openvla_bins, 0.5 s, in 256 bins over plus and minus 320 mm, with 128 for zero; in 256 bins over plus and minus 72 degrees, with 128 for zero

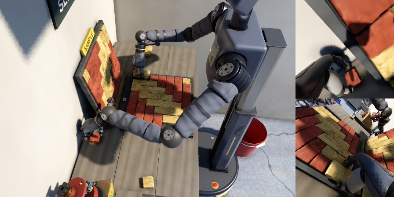R -40 -162 1642, -2 64 77, -12 76 -64, 44, tips 15 17 124, 24 75 126, 6 76 126, -10 43 56, -22 42 50. L -275 175 1341, 0 66 75, 99 10 -9, 57, tips 15 -11 124, 24 -82 125, 7 -83 126, -10 -40 66, -21 -39 59. Base. Camera 1176, 2 -66 -75

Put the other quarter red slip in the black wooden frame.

129 133 131 127 127 127 77 128 128 128 128 128 128 128 128 128 128 128 128 128 128 128 128 136 137 128 128 128 149 128 128 128 128 128 128 128 128 128 128 128 128 128 128 128 128 128 128
